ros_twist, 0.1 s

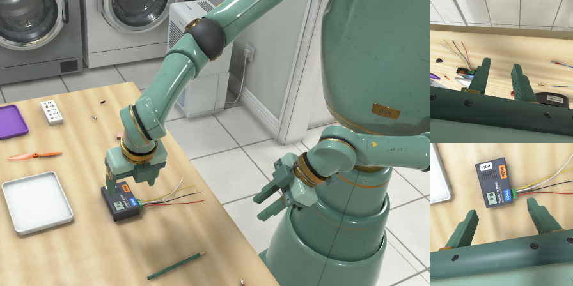R 476 -454 899, -17 -19 -97, -76 65 1, 78. L 404 -185 894, 19 -52 -83, 86 50 -12, 34. Camera 1184 -91 1658, -76 -21 -62, -35 93 12

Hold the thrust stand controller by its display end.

right_twist: {linear: {x: 0.004, y: -0.002, z: -0.049}, angular: {x: 0.00, y: 0.00, z: 0.00}}
right_gripper: {position: 0.078}
left_twist: {linear: {x: 0.001, y: 0.000, z: -0.046}, angular: {x: 0.00, y: 0.00, z: 0.00}}
left_gripper: {position: 0.034}
